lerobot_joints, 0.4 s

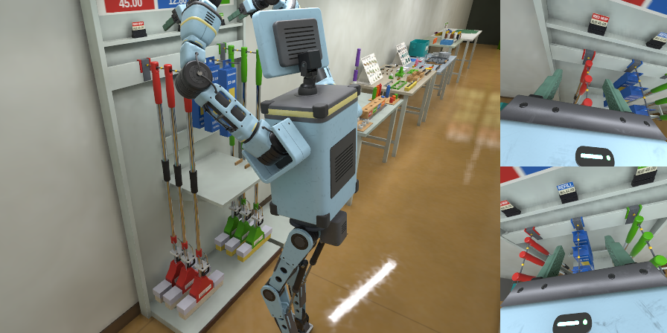R joints 143 29 -72 76 77 -95 -138, 481 -190 806, 87 5 -49, 6 -100 -1, 76. L joints 142 29 -71 76 76 -96 -137, 482 184 803, 87 -5 -50, -6 -100 0, 76. Torso joints 517. Base. Camera -568 1193 961, 51 -73 -46, -82 -58 0
{"right_j1.pos": 143.5, "right_j2.pos": 29.4, "right_j3.pos": -72.2, "right_j4.pos": 75.7, "right_j5.pos": 77.4, "right_j6.pos": -94.8, "right_j7.pos": -137.7, "right_grip.pos": 69, "left_j1.pos": 142.3, "left_j2.pos": 28.6, "left_j3.pos": -70.7, "left_j4.pos": 75.9, "left_j5.pos": 76.2, "left_j6.pos": -95.7, "left_j7.pos": -137.5, "left_grip.pos": 69, "t1.pos": 516.9, "forward.pos": 0.0, "left.pos": 0.0, "turn_left.pos": 0.0}

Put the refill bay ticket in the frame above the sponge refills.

{"right_j1.pos": 143.1, "right_j2.pos": 29.1, "right_j3.pos": -72.5, "right_j4.pos": 74.8, "right_j5.pos": 77.1, "right_j6.pos": -94.3, "right_j7.pos": -138.2, "right_grip.pos": 69, "left_j1.pos": 141.9, "left_j2.pos": 28.2, "left_j3.pos": -70.9, "left_j4.pos": 75.0, "left_j5.pos": 75.9, "left_j6.pos": -95.1, "left_j7.pos": -138.0, "left_grip.pos": 69, "t1.pos": 516.6, "forward.pos": -73.5, "left.pos": 0.0, "turn_left.pos": 0.0}
